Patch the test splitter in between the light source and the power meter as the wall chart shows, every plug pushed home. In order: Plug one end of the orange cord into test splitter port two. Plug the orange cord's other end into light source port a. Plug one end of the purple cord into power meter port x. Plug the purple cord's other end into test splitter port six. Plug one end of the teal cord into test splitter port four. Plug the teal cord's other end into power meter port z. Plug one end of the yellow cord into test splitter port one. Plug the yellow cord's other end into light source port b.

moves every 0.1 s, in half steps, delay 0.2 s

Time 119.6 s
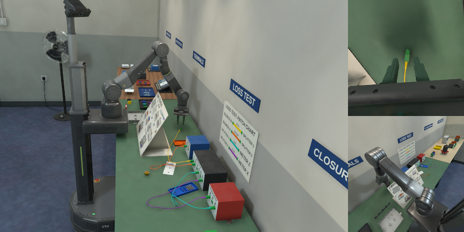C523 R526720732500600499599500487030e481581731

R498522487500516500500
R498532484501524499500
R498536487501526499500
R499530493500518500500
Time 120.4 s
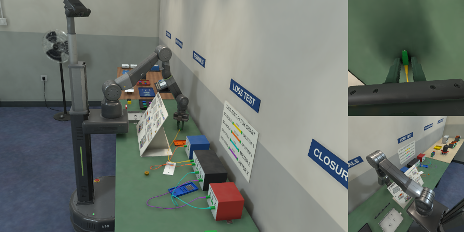C523 R526730729500600500595500468022e486587731

hold
R499498499500500500478
hold
hold
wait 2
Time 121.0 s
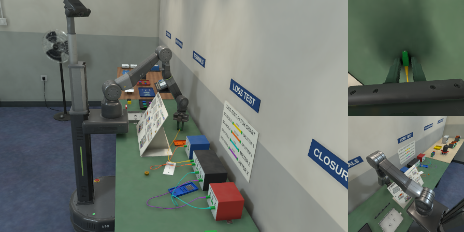C523 R526731729500600500595500469022e487588731

hold
hold
hold
R499474499
R499444499
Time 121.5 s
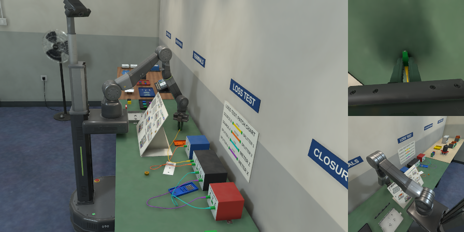C523 R526731729500600500595500469010e487588731

R497416492500502500500
R497398486500504500500
R498390479500504500500
R500392472500504500500
